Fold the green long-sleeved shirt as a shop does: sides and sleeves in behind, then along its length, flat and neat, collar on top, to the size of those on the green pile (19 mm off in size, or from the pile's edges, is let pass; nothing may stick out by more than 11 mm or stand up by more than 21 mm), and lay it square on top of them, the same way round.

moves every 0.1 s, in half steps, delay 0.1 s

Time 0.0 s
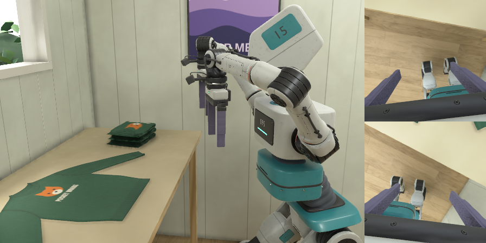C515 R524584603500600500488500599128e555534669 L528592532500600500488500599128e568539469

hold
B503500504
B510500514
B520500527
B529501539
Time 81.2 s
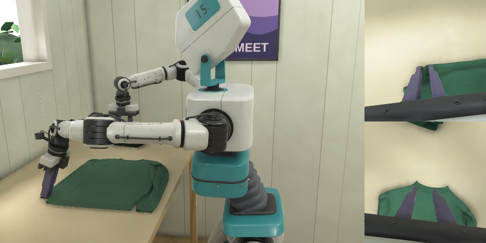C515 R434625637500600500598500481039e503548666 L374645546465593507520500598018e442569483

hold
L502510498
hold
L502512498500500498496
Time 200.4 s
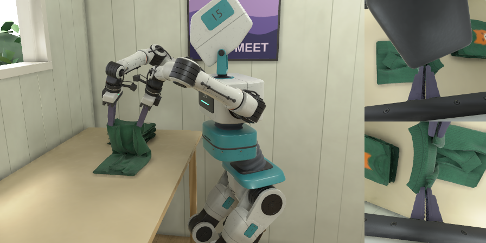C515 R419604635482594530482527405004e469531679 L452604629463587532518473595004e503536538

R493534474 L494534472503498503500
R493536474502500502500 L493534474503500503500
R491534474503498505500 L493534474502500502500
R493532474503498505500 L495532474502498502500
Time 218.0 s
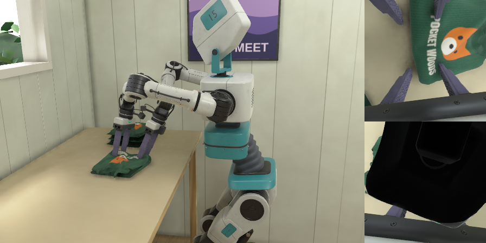C515 R454641628459591495531519593059e489552701 L425642639478597488469481407069e459552578

R504510501 L498508500
R502506500 L500506500
hold
hold
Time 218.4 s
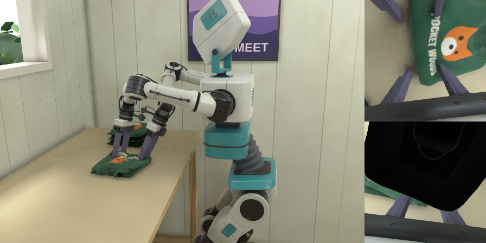C515 R454643628458591495531519593060e489553701 L425643639478597488469481407069e459554579

hold
R500502500 L500502500
L498504500
R500504500 L498504498
L500504498
L500504500
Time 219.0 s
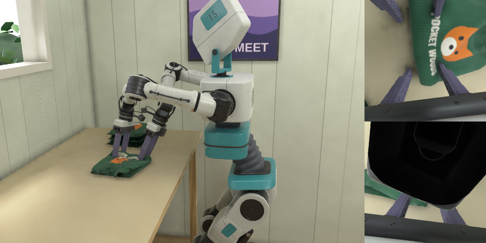C515 R454643628458591495531519593060e489553701 L425644639478597488469481407069e459554579

R500502500 L498504500
R498504500500500498496 L498502500500500500493
L498502498
R498502498500500500490 L499502496500500500486
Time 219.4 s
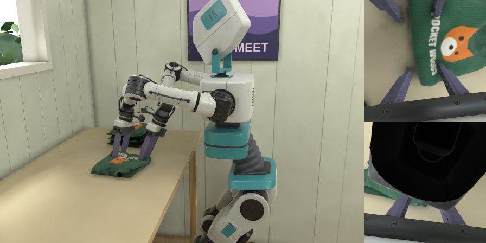C515 R454643628459591495531520593060e489554701 L425644639478597488469481407069e459554579

R499502496 L499502496
R499502496502500500494 L499502496500500500493
R497502493 L497502493
R497504493502500498493 L496502491500500500492
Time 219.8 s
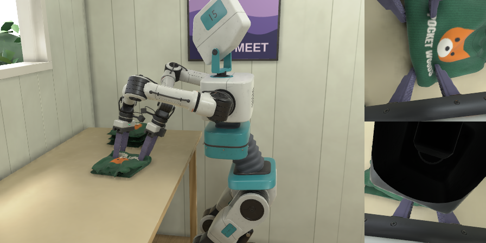C515 R454643627458591495531520593044e488554700 L424644638477597488469481407049e459554578

R498504491 L496502489
R498504491500500500493 L496504489500500500493
R496504491 L494504489
R496506491500500498494 L495504487500500498492
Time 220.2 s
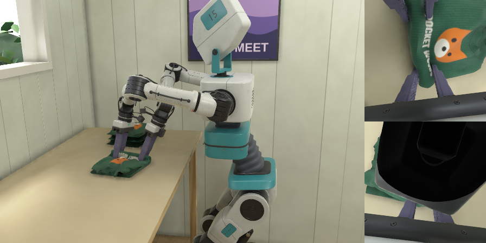C515 R453643626458591495531519593031e488554698 L424644636477597488469481407035e459554576

R496504489 L495504487
R498504489500498498493 L496504489500500500492
R498506491500498500500 L496504489
R498506491500500500492 L496506489500500500490
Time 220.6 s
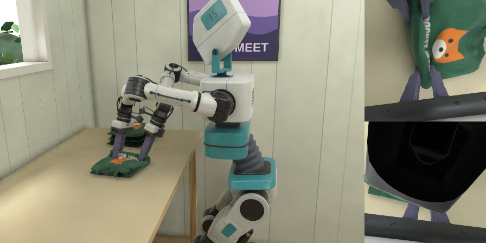C515 R453643624459591495531519593021e488554697 L423644634478597488469481407023e459554574

R498504491 L496506489500500500490
R497506493500500498492 L496506491498500500491
R499506496
R500506498500500500493 L497506495500500498492
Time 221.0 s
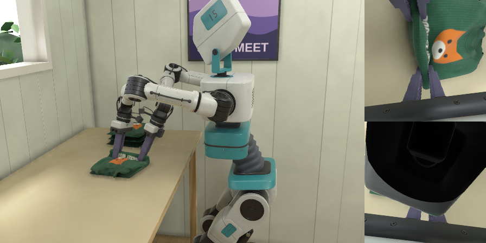C515 R452642622459591495531519593013e488554695 L423643632477597488469481407016e459554573

R500506498500500500493 L497506495500500498492
R500508498500500500494 L499508496500500500493
R500506498500500498494 L498506498
R500506498500498498494
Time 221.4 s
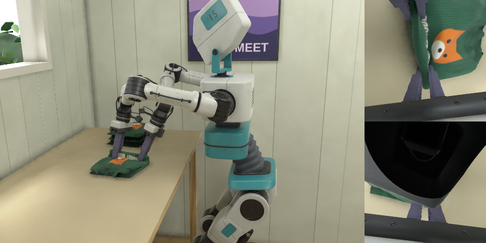C515 R452642622458591495531519593012e488554695 L422643632478597488469481407015e459554572

hold
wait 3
R500506500
hold
hold
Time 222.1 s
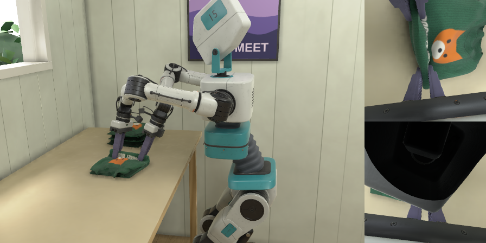C515 R452642622459591495531519593012e488554696 L422643632477597488469481407015e459554572

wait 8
R500496498 L498496498
R498484498 L497484495
R498478498500500500500 L495478495500498500500
R497476497 L495474497
